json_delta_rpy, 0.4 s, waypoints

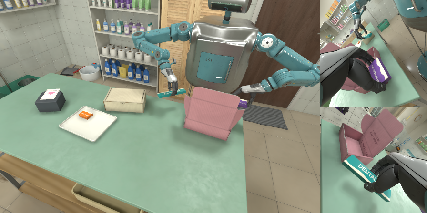R 410 -189 913, 9 10 -99, 70 70 14, 31, tips 16 22 125, 20 69 125, 5 68 125. L 352 191 918, 3 -14 -99, -17 97 -14, 70, tips 14 -3 124, 21 -87 125, 4 -88 125. Base. Camera 1204 40 1465, -73 -27 -63, -38 93 3

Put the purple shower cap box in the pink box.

{"right": {"position": {"x": 0.0, "y": -0.8, "z": -0.3}, "rotation": {"roll": 0.1, "pitch": 0.0, "yaw": 0.0}, "grip": 0.18, "thumb": {"thumb_x": -0.1, "thumb_y": 9.2, "thumb_z": -2.1}, "index": {"index_x": 0.5, "index_y": -6.0, "index_z": -1.7}, "middle": {"middle_x": -0.7, "middle_y": -2.7, "middle_z": -0.8}}, "left": {"position": {"x": -0.2, "y": -0.6, "z": 0.2}, "rotation": {"roll": 0.1, "pitch": 0.0, "yaw": 0.0}, "grip": 0.58, "thumb": {"thumb_x": 0.8, "thumb_y": -10.9, "thumb_z": 0.4}, "index": {"index_x": -0.2, "index_y": 7.7, "index_z": 0.0}, "middle": {"middle_x": 0.0, "middle_y": 2.9, "middle_z": -0.2}}, "base": {"forward": -6.2, "left": 47.6, "turn_left": -0.1}}
